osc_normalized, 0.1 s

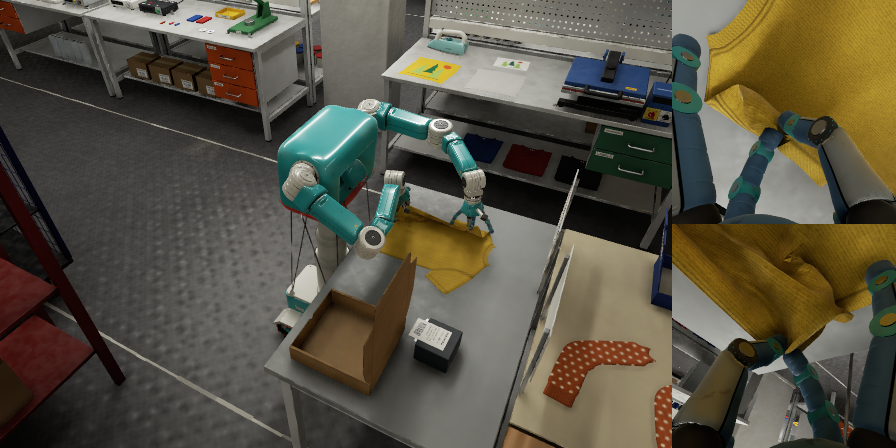R 298 77 870, 0 45 -89, -100 0 0, 0, tips 0 -4 123, 75 0 122, 0 9 123, -75 0 122. L 593 59 885, 12 0 -99, 1 -100 0, 0, tips 0 4 124, 77 0 122, 0 -10 124, -75 0 122. Base. Camera 843 -1386 2131, -38 65 -66, 87 49 -3

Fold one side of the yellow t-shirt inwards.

[0.002, -0.021, -0.003, 0.008, -0.001, -0.008, 1.00, 0.000, 0.000, 0.000, 0.000, 0.000, 0.000, 0.000, 0.000, 0.000, 0.000, 0.000, 0.000, 0.001, -0.054, -0.026, 0.000, -0.017, -0.008, 1.00, 0.000, 0.000, 0.000, 0.000, 0.000, 0.000, 0.000, 0.000, 0.000, 0.000, 0.000, 0.000, 0.000, 0.000, 0.000]
